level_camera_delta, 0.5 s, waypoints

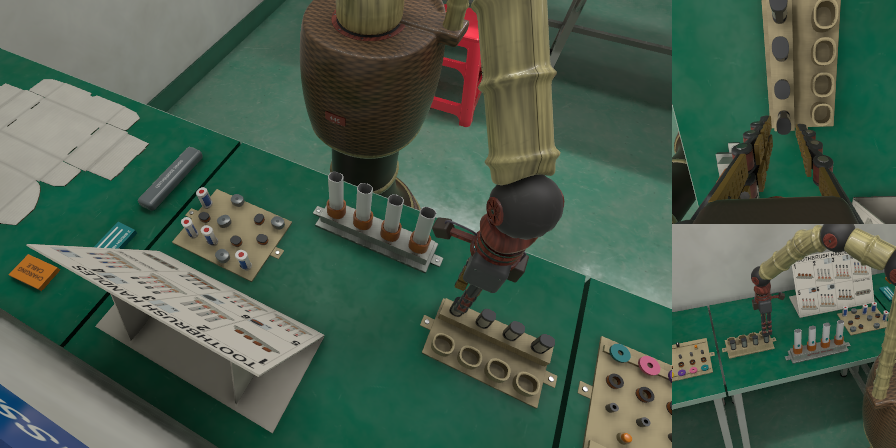R 220 677 289, 0 100 1, -45 1 -89, 32. Base. Camera 787, -1 84 55, 100 2 0

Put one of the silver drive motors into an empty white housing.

R502523499499500499500 B500500500
